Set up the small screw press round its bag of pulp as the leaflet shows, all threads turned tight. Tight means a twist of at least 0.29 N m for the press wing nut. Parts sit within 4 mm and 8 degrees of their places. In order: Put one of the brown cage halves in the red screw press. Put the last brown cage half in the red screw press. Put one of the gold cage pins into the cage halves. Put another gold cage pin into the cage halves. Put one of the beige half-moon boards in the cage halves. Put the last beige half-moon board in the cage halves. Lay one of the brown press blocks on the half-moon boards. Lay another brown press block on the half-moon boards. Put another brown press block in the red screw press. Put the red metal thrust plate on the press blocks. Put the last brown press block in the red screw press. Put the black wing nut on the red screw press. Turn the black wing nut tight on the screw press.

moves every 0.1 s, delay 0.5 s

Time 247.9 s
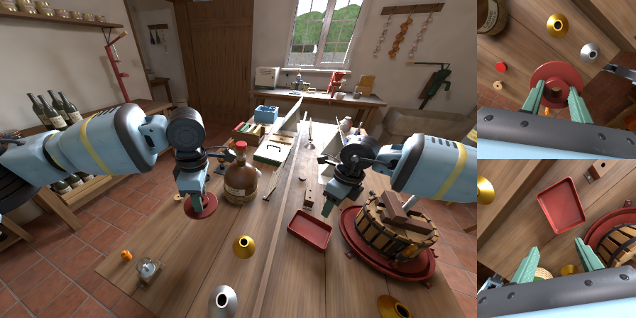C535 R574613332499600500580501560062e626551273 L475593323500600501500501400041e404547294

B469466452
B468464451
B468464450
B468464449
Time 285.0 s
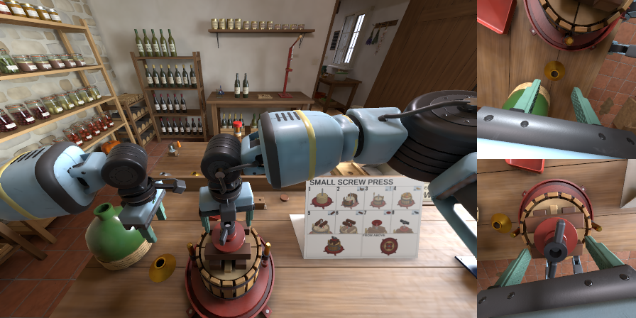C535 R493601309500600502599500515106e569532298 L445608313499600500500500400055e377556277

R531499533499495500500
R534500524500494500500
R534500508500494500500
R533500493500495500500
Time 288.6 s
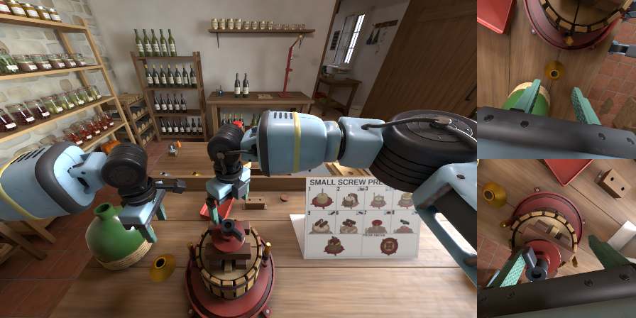C535 R496603327499600500568501573107e569539299 L446608313499600500500500400055e378556277

R503501466499495500500
R489501466500495499500
R475501473500494499500e481494503
R465501483499494500500e471495505
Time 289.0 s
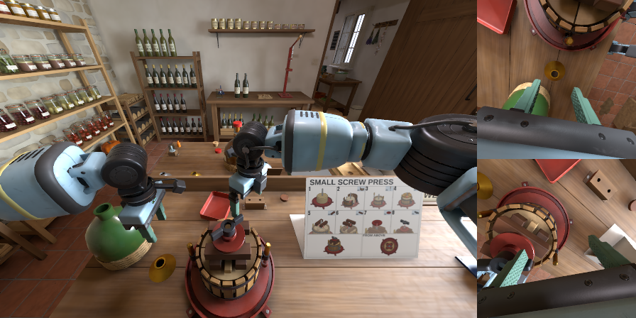C535 R509603327498600501562500579106e582539297 L445608313499600500500500400055e377556277

R461500499499495500500e464501506
R463501513500494500500
R471500526500494501500
R483501534500495500500
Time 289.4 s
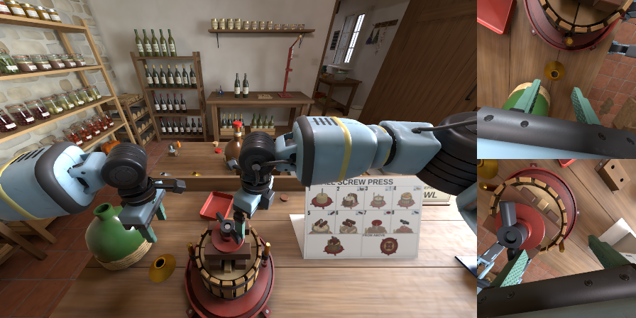C535 R506604313499600501555499584106e581538297 L445608313499600500500500400055e377556277

R499500537500495500500
R512500535501495500500
R525501526501495500500
R533501513501495500500
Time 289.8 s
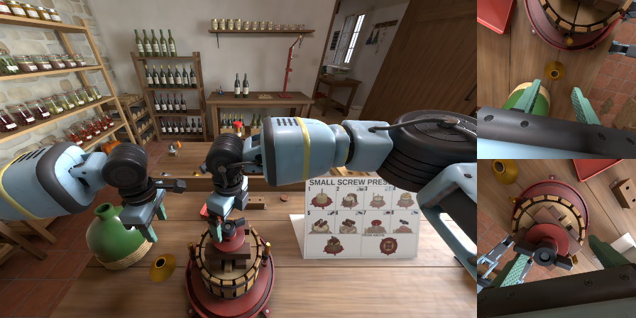C535 R491604318499600500547501588106e567540300 L445608314499600500500500400055e378556277

R534501497500495500500
R530500483500494500500
R518500472500494500500
R506501466500495500500
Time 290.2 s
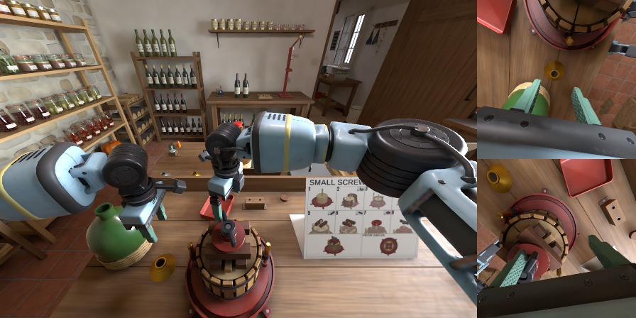C535 R495604332499600500540501591106e566542300 L445608314499600500500500400055e378556277

R490501466500495500500e500494499
R477501470499495500500e484494502
R467500481499496500500
R465500491500498500460
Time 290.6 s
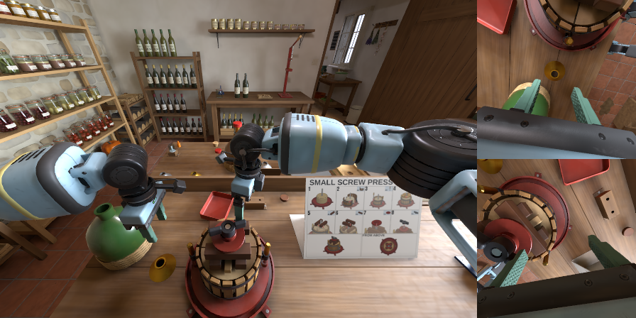C535 R507604326498600501533500594106e580542298 L445608314499600500500500400055e377556277

R477500490500500500460
R492500486500501500462
R500500490
R501500496
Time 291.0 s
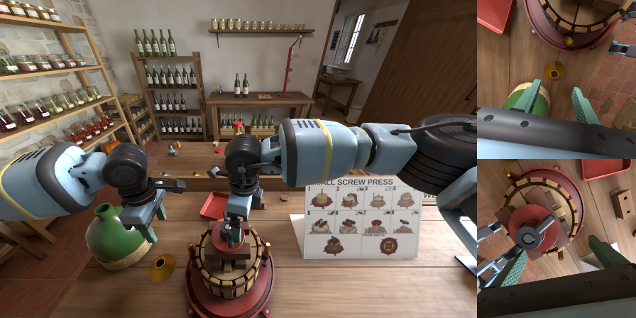C535 R499604314498600501526500596106e575539299 L445608313499600500500500400055e377556277

hold
hold
hold
hold
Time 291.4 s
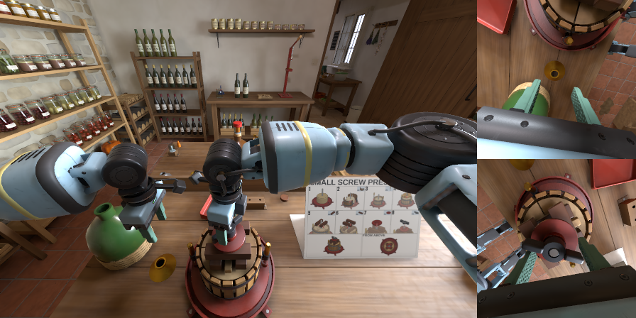C535 R493605310499600501527500596064e570539299 L445608313499600500500500400055e377556277

R500500500500508500500
R500500501500517500500
R500500501500521500500
R500500500500521500500
R500500500501517501500
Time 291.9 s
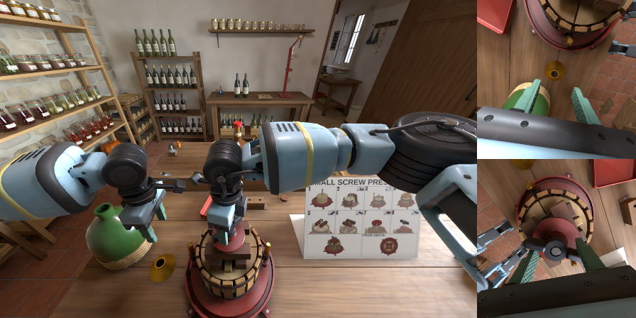C535 R493605309498600501527500596064e570539299 L445608313499600500500500400055e378556277

R499500501501514501500
R500500501500512500500
R500500500500512500500
R500500500500511500500
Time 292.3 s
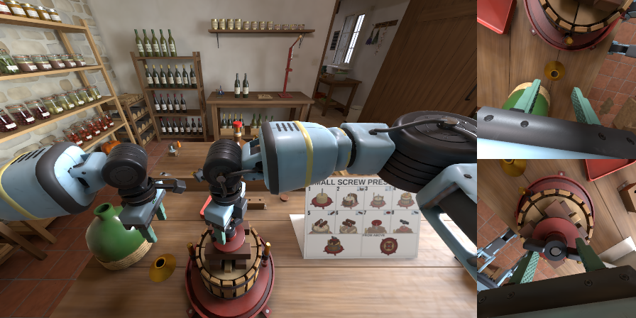C535 R493605309499600500549500587065e570539299 L445608313499600500500500400055e377556277

R500500501500511500500e498495499
R500500501500512500500
R500500501501512500500
R500500500500511500500
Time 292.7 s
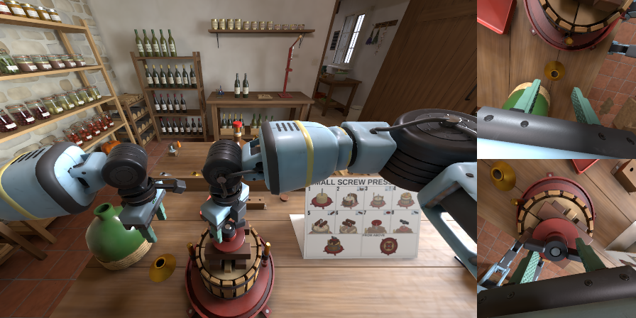C535 R493605309499600501566500575065e570538299 L445608313499600500500500400055e377556277

R500500501500511500500
R500501501500512500500
R500501501501512500500
R500501502501512500500
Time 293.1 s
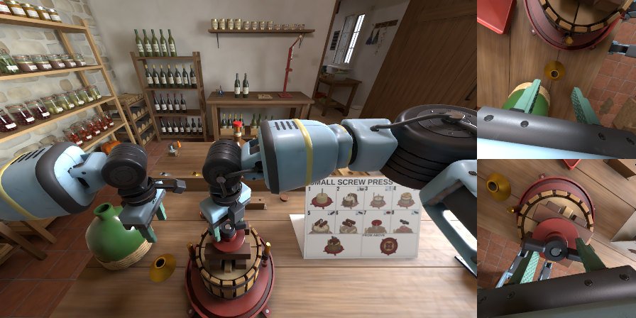C535 R493605309499600501578500562064e569536299 L445608313499600500500500400055e378556277

R500500502500512500500
R500500502500513500500
R500500502501512500500
R500500500500498500500
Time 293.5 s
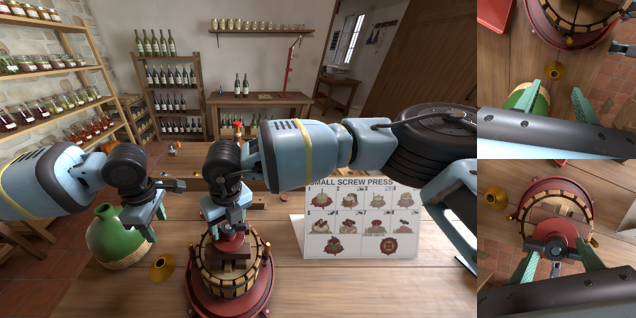C535 R493605309499600501588500548065e569536299 L445608313499600500500500400055e377556277

hold
hold
hold
R500500500
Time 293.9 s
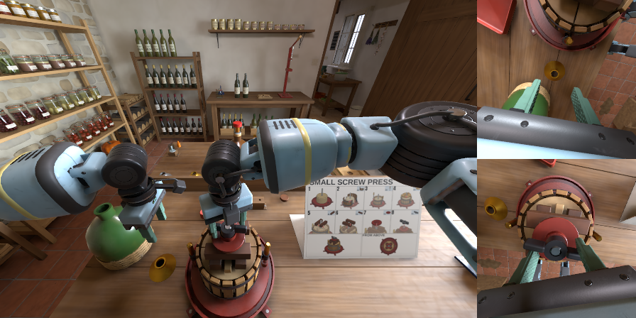C535 R493605309500600501594500533065e568535299 L445608313499600500500500400055e377556277

R500500500500500500516
R500500500500498500500
R500499500500495500500
R500497500499490500500
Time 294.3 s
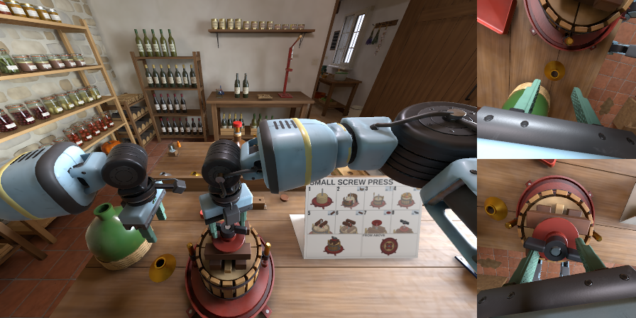C535 R493605309500600500593500537064e569536299 L445608313499600500500500400055e377556277

R500493500499488500500
R500484500499490501500
R502475499500492501500
R509472497
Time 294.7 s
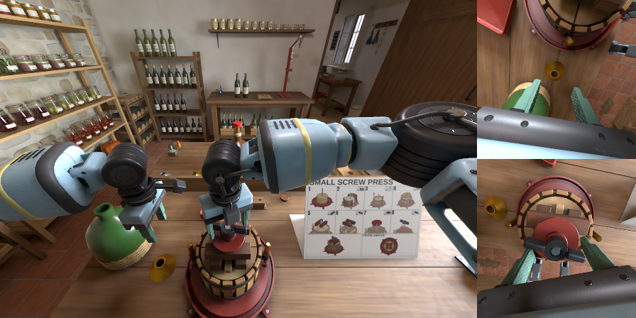C535 R493604309500600501592500540080e569536299 L445608313499600500500500400055e378556277

R519473494
R532478491
R543484488
R549488486
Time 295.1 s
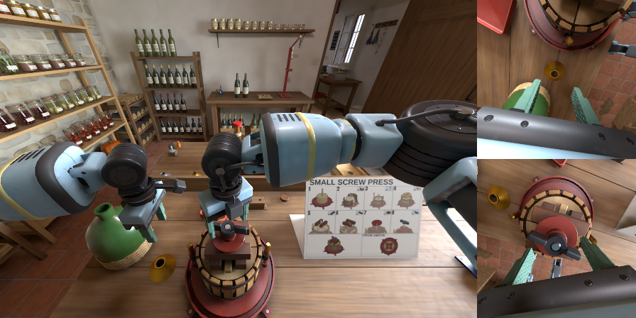C535 R493598309499600500585501553080e570534298 L445608313499600500500500400055e378556277

R550489485e547494481
R550489486499500499500e547495478
R550489486e547500476
R550490486e547503471
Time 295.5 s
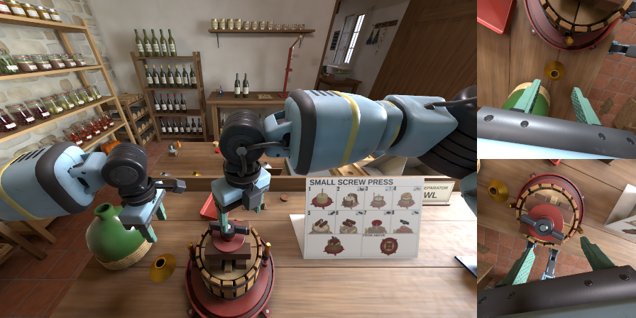C535 R506588305499600500584501554080e584529294 L445608313499600500500500400055e378556277

R550490486
R548491486
R543490488
R532493491
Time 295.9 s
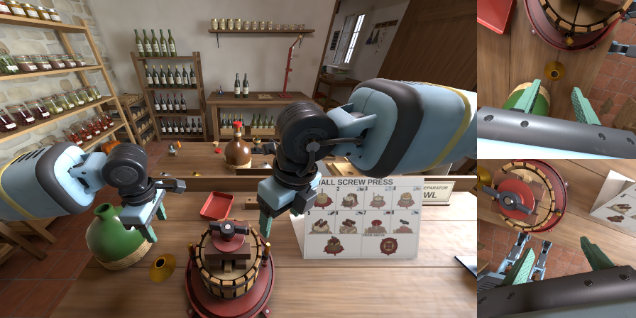C535 R528584299499600500584501554080e605528284 L445608313499600500500500400055e378556277

R520495495
R509498498
hold
R500500500
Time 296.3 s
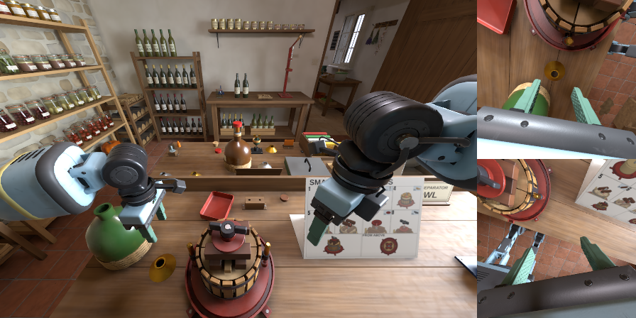C535 R549579293499600501584500554080e623531270 L445608313499600500500500400055e377556277

hold
hold
hold
hold
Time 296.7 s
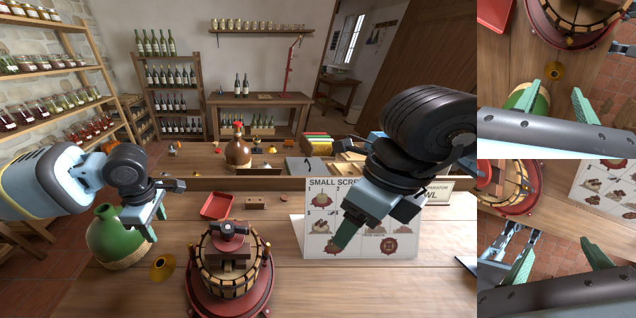C535 R555578292500600500584500554080e627532266 L445608313499600500500500400055e377556277

hold
hold
hold
hold
